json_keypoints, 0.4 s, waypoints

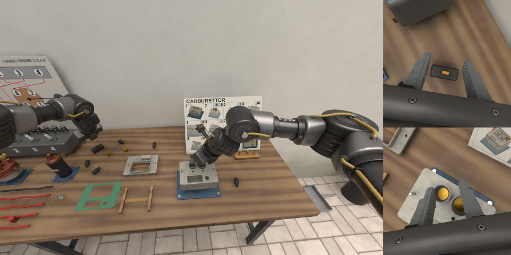R 528 41 987, 33 44 -84, 80 -60 0, 37. L 625 613 944, 28 51 -81, 88 -47 0, 50. Base. Camera 135 12 1475, 77 9 -63, 12 -99 0
{"right": {"points": [488.2, -11.4, 1087.3, 505.0, 58.0, 986.8, 550.4, 24.3, 987.1]}, "left": {"points": [591.1, 551.7, 1041.4, 655.4, 596.9, 944.2, 594.1, 630.0, 944.1]}, "base": [0.0, 0.0, 0.000]}

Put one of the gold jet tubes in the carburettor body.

{"right": {"points": [556.8, -133.6, 1091.5, 596.1, -70.2, 993.3, 629.4, -115.9, 993.4]}, "left": {"points": [591.5, 550.7, 1042.0, 655.5, 596.0, 944.7, 594.2, 629.2, 944.7]}}
